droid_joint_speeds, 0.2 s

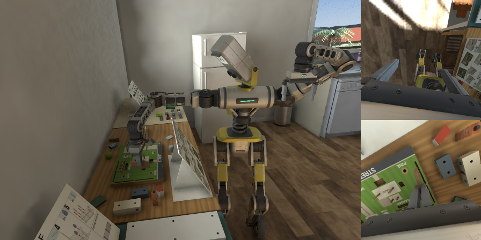R joints 71 93 -80 87 -88 81 -95, 334 -573 908, 0 0 -100, 100 -2 0, 5. L joints 155 46 -110 111 141 -102 63, 289 181 1223, 0 0 -100, 0 -100 0, 110. Torso joints 403. Base. Camera 1264 -259 1540, -92 -9 -39, -7 100 -5

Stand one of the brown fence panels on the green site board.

[-0.16, -0.05, -0.12, 0.06, 0.00, -0.28, -0.17, 1.00, 0.00, -0.01, 0.00, 0.00, 0.00, 0.00, 0.00, 0.00, 0.000, 0.000, 0.000, 0.00]
